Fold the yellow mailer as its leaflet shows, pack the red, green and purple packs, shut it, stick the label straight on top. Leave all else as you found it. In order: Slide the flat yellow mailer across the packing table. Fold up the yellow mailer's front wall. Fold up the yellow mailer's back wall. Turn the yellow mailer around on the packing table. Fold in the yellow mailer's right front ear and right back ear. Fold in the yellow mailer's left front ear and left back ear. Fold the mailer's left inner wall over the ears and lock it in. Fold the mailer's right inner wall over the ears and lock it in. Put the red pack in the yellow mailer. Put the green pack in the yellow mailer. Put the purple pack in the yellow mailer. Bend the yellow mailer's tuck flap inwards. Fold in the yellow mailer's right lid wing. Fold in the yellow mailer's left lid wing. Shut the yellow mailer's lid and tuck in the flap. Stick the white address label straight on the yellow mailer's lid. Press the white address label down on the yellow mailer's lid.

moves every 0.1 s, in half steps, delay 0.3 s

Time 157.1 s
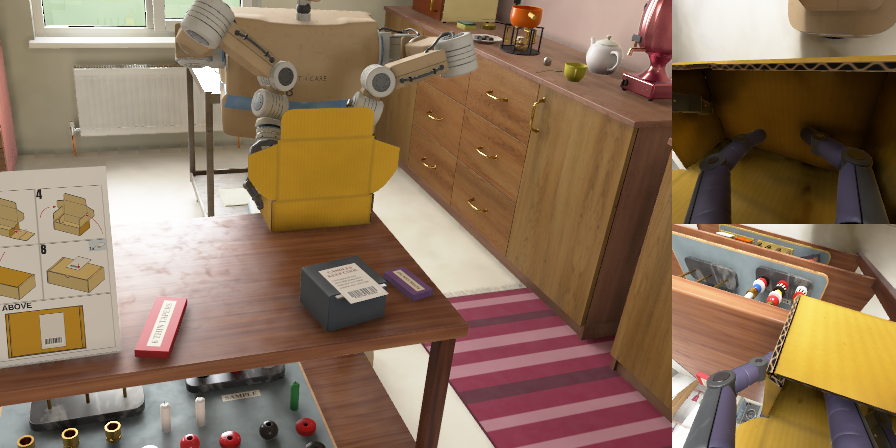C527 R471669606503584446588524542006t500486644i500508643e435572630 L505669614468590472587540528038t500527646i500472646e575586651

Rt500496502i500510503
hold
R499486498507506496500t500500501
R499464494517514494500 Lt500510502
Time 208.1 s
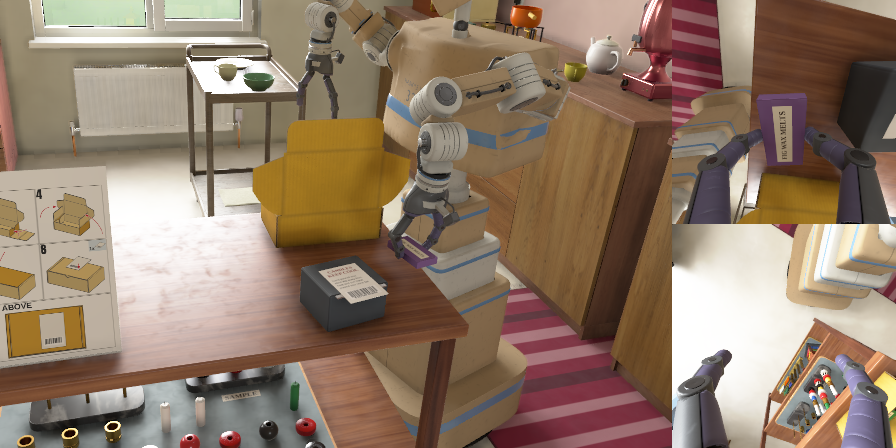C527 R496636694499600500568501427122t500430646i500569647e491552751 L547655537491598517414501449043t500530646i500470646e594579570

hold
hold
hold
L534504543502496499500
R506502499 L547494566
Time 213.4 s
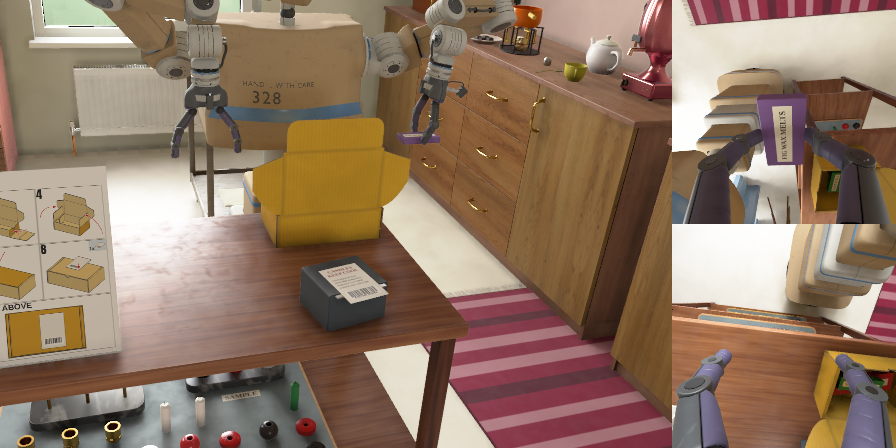C527 R437637604500600500592500540122t500430646i500569647e385553618 L561638656482598494529500404043t500530646i500470646e607568703

hold
hold
hold
L494498496
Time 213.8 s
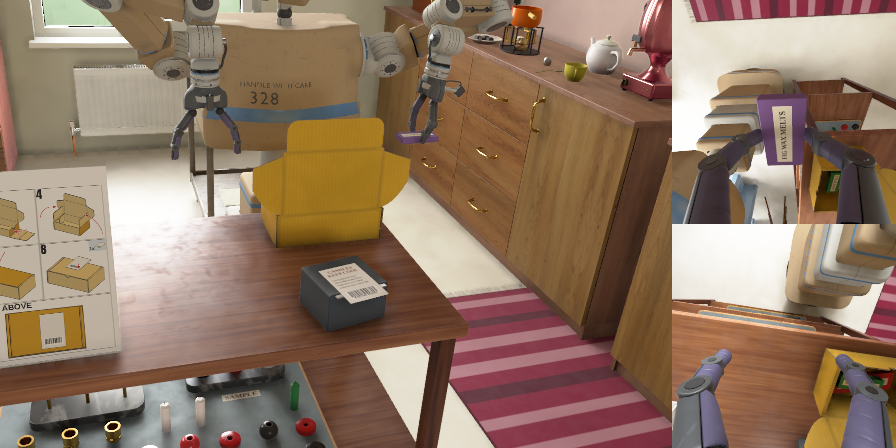C527 R437637603500600500591500541122t500430646i500569647e385553615 L560638656483598494531500405043t500530646i500470646e604568705

L473502473
L447506444
L421508417499500503500
L406510400
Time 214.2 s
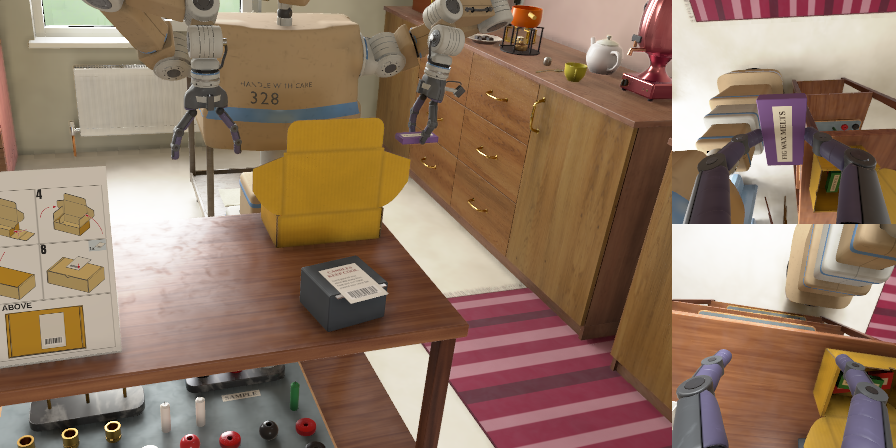C527 R438637603500600500591500541122t500430646i500569647e385553615 L560638656482598494531500405043t500530646i500470646e604568705

L403512399e428476377
L404512401e419484386
L403512399497500504500e414496394
L407512402e413508405
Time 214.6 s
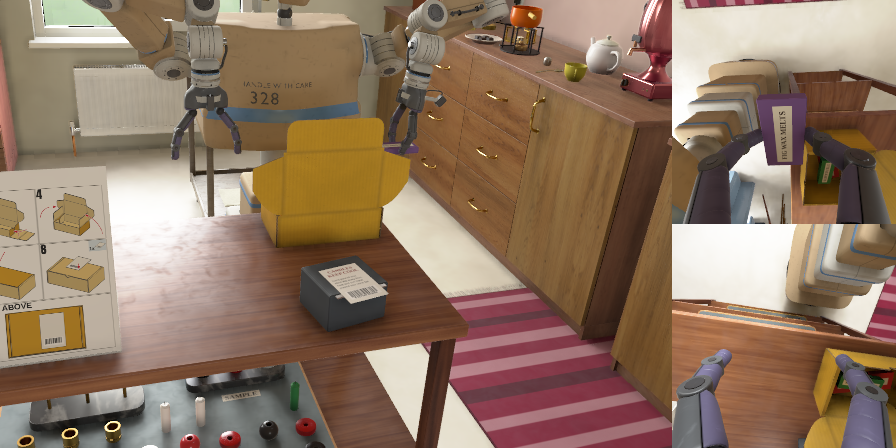C527 R438637603500600500591500541122t500430646i500569647e385553615 L544640638482598495531501405043t500530646i500470646e596561685

L409512403e408514413
L412510408496498505500e408518426
L416506411
L423506416
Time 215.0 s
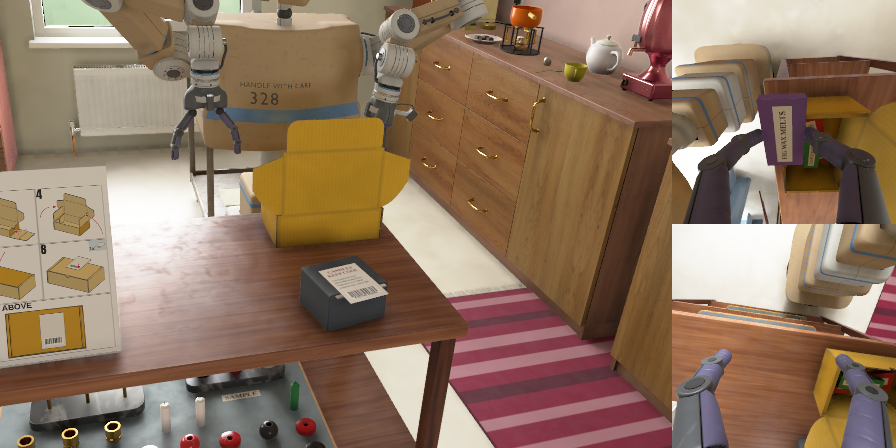C527 R437637603500600500591500541122t500430646i500569647e385553615 L525644618481598495530501405043t500530646i500470646e578559663

L441508438
L462514461
L486528485
L498538496
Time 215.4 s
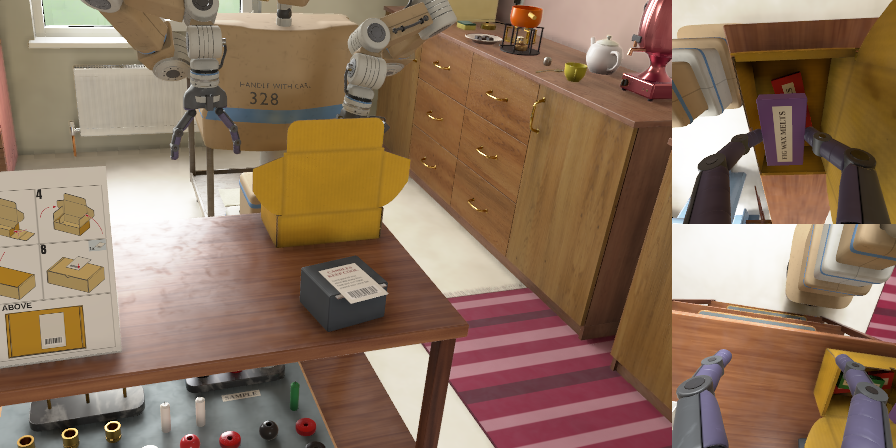C527 R437637603500600500591500541122t500430646i500569647e385553615 L508646600479598494531501405043t500530646i500470646e558563649

L503528501
L501510502
hold
hold
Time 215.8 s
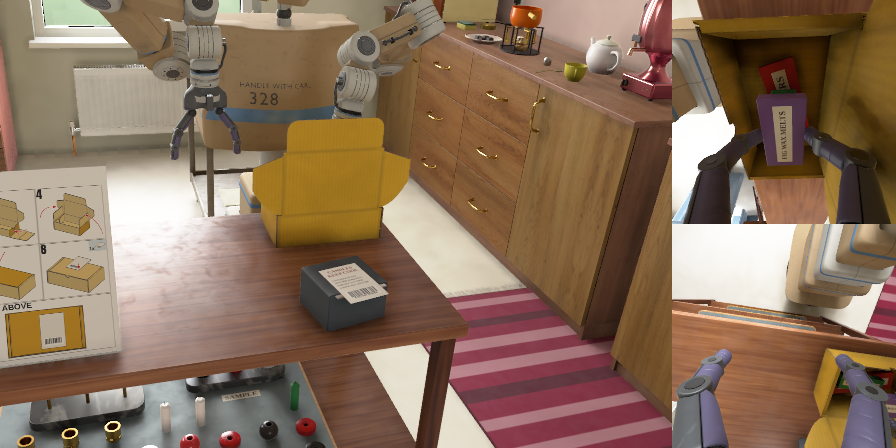C527 R437637603500600500591500541122t500430646i500569647e385553615 L504652596479598494531500405043t500530646i500470646e552568645

L502496504
hold
L501508502
L499530503
L497544504
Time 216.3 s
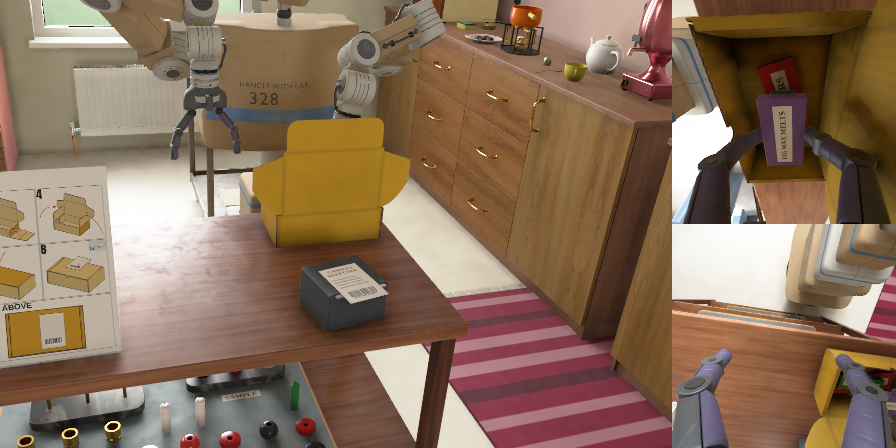C527 R437637603500600500591500541122t500430646i500569647e385553615 L504653596479598493531500405043t500530646i500470646e552569645

L499542503
L499530503
L499520503
L500512504
